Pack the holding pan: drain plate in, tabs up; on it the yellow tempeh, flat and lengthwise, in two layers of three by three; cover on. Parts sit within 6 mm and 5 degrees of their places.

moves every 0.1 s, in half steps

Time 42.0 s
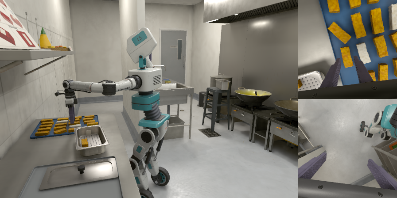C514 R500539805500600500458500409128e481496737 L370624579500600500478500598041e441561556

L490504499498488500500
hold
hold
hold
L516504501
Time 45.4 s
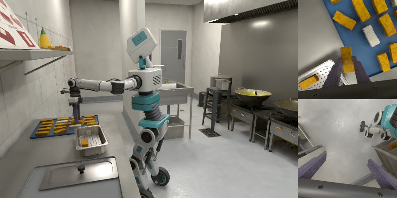C514 R500539805500600500458500409128e481497737 L383620568500600500502500600033e455558553

L543500461500536500500e550500492
L543500459500536500500e552496494
L543502459500536498500
L543502459500536498500
L543498459500536500500
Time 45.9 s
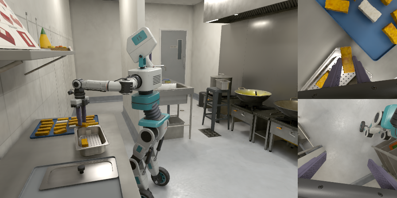C514 R500539805500600500458500409128e481495736 L395620557500600500536500593033e469557551

L545498459500536500500
L543500457500536500500
L543500457500536500500
L543500459500536498500e540508505
L543500459500536498500e536510505
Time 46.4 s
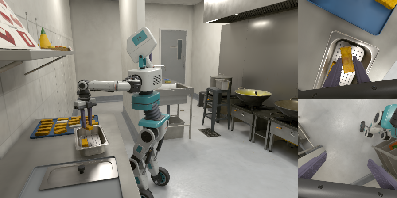C514 R500540805500600500458500409128e481496737 L407620546500600500565500576033e481557552

L543498459500536500500
L545498459500536500500
L545500459498536500500
L543500459498536500500
L541500459500536498500
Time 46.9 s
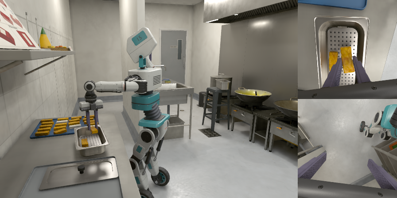C514 R500539805500600500458500409128e481496737 L419620534500600500587500550033e491557554

L536500465500530498500
L528500474500524500500e516508505
L517500485500514500500
hold
hold
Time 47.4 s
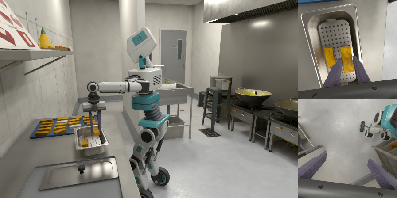C514 R500539805500600500458500409128e481496737 L424620529500600500593500536033e494558555

hold
L502532502
L504564502
L504568502
L502554500
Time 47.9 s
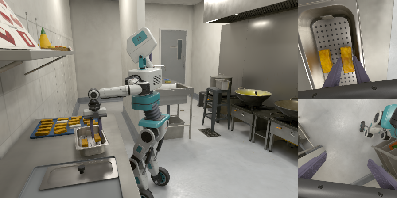C514 R500539805500600500458500409128e481496737 L425632530500600500593500536033e495560555

L500534500e502518500
L500516500500498500504e500510500
Le500502500
L500500500
hold
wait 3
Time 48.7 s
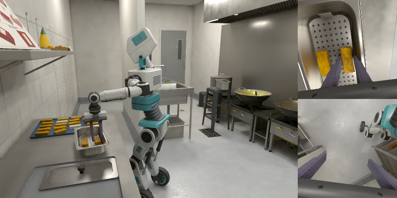C514 R500539805500600500458500409128e481497737 L425636530500600500593500537037e495562555

L496460502
L490426505500502500504
L471436518500510500500e479486493
L448466530500520500500
L426488537500530500500
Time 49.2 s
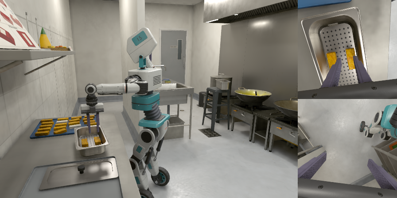C514 R500539805500600500458500409128e481496737 L419623533500600500595500530039e490559554

L417500544500534500500
L411502548500536500500e423508485
L407504551500536500500
L405504551500536502500
L407504551500536502500
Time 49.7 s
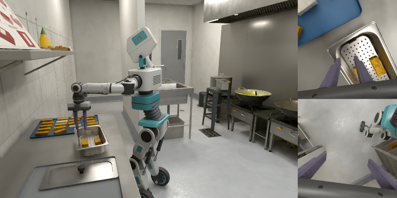C514 R500539805500600500458500409128e481496737 L394624546500600500600500496041e469559551

L407502551500536500500e410510506
L405502551500536500500
L405502551500536502500
L407502551500536502500
L407504551498536502500
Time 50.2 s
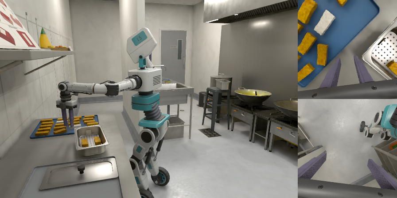C514 R500539805500600500458500409128e481496737 L369624561500600501593500463041e443562556

L407504549498536502500
L419504544500532500500
L434502535500524500500
L463500521500514502500
hold
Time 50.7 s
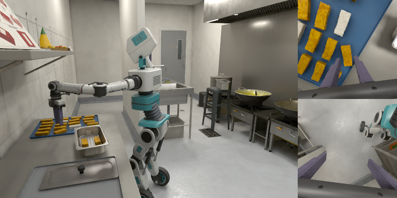C514 R500539805500600500458500409128e481496737 L350625571501600500581499441041e424565566

hold
L500500498
hold
L500504500
L502524498500498500500
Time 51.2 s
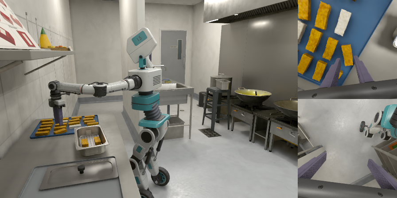C514 R500539805500600500458500409128e481496737 L350625571500600500580500440041e424565566

L502546498500496500500
L500552498
L500546498
L500530500
L500514500
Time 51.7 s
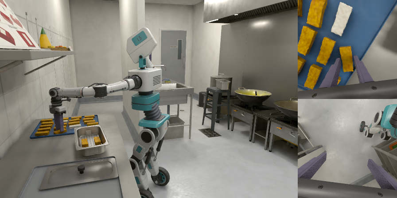C514 R500539805500600500458500409128e481496737 L350636571500600500581500442041e425566565

L500506500
hold
hold
L500500500500500500497
hold
hold
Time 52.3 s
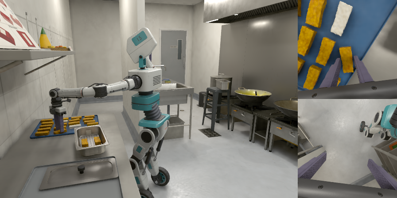C514 R500539805500600500458500409128e481496737 L350638571500600500581500442038e425566565

L500500500498500500497
hold
L500500500500500500497
hold
hold
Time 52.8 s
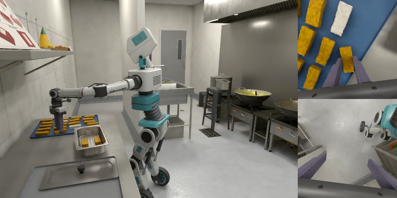C514 R500539805500600500458500409128e481496737 L350638571500600500581500442033e425566565

L500500500500500500497
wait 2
L500460500
L504420498
L523416486500494500500
L544438471500488500500
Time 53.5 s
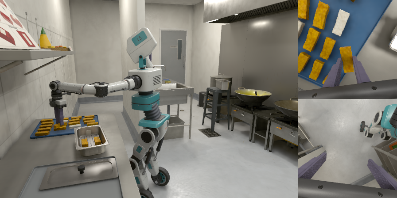C514 R500539805500600500458500409128e481496737 L353623569500600500583500444033e427564564

L555464462500478500500
L559484462502468500500
L571496455502464498500
L582498446500464498500e578494468
L588500442500462500500e584502470
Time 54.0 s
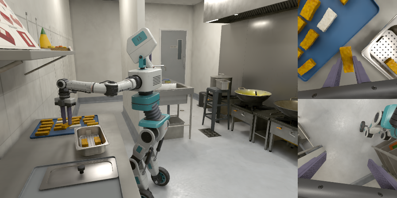C514 R500539805500600500458500409128e481497737 L370620557500600500595500468033e445561555

L586500444502462500500e585496480
L586500444502464498500e583496484
L586500442500464498500
L586500442500462500500
L588502442500462498500
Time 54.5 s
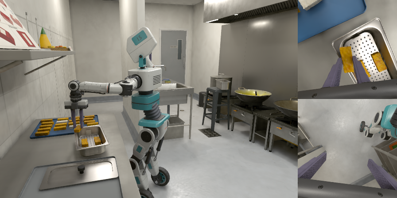C514 R500539805500600500458500409128e481496737 L394620541499600500600501504033e468561551

L586498444500462498500
L584500444500464500500e569502507
L577500450500468500500e557504508
L563500459500474498500e545500509
L536498475500484498500e522502504
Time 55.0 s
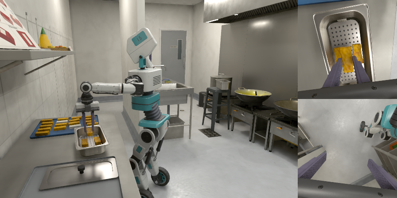C514 R500539805500600500458500409128e481497737 L416620526500600500593500536033e485560553

Le506500502
hold
hold
hold
hold
L500530500
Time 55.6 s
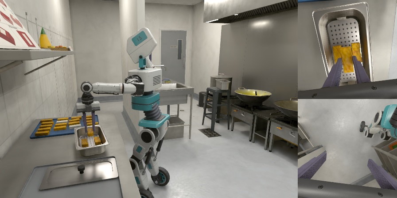C514 R500539805500600500458500409128e481497737 L416620526500600500593500537033e486560553

L500558500
L500562500
L500550500e504518500
L500532502
L500516500500500500504
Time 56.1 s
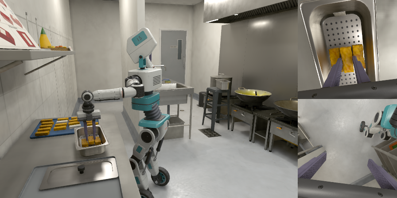C514 R500539805500600500458500409128e481497737 L416633526500600500593500537033e486564553

hold
hold
hold
hold
hold
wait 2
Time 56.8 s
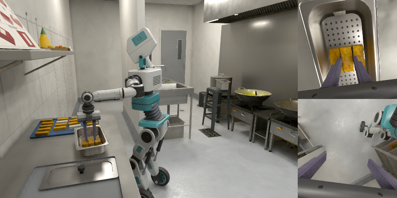C514 R500539805500600500458500409128e481497737 L416634526500600500593500537037e486564553

L487464511
L474432522500502500504
L466444529500512500500
L462474531500524500500e476498496
L458492533500534500500e468506494
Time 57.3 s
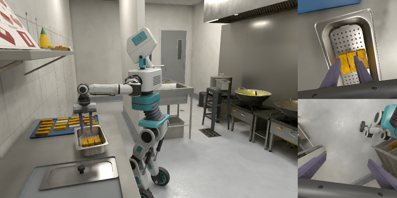C514 R500539805500600500458500409128e481497737 L409623533500600500597500525041e482561552

L453498537500538500500
L445500544500538500500
L437502551500538500500
L436504553500538500500
L436504553500538500500e444506500
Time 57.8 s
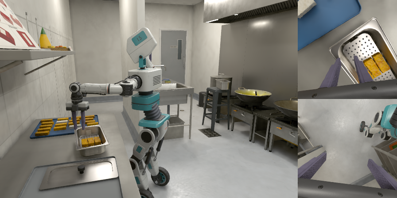C514 R500539805500600500458500409128e481496737 L394624544500600500600500492041e469561551

L436502553500540502500e440508502
L433502551500540502500e438508504
L433502551500538500500
L436502553500538500500
L436502553500538500500
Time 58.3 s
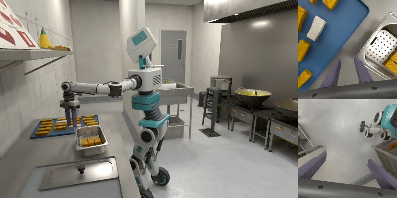C514 R500539805500600500458500409128e481496737 L375624560501600500588499453041e451562553

L436502553500538502500
L436502553500538502500
L436502553500538500500
L434502553500538500500
L434502553500538502500
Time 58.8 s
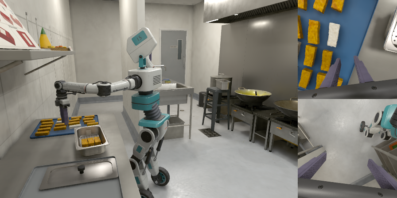C514 R500539805500600500458500409128e481496737 L357625575501600500566500424041e432563561

L436502553500538502500
L437502551500538502500
L445502544500534500500
L456500535500526500500
L475500520498514502500
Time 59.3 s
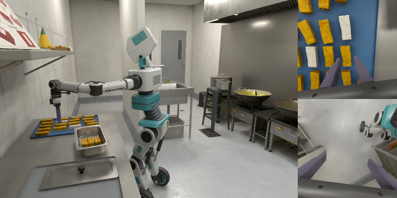C514 R500539805500600500458500409128e481496737 L343625587501600500540500408041e416564572

hold
hold
hold
L500524498
L500548498502498500500
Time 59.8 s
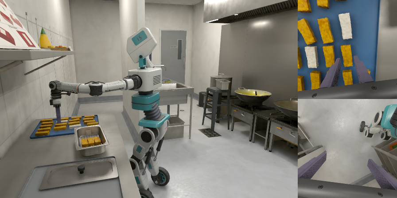C514 R500539805500600500458500409128e481496737 L342629587500600500540500408041e416565572

L500554498
L500546498
L500532500
L500518500
hold
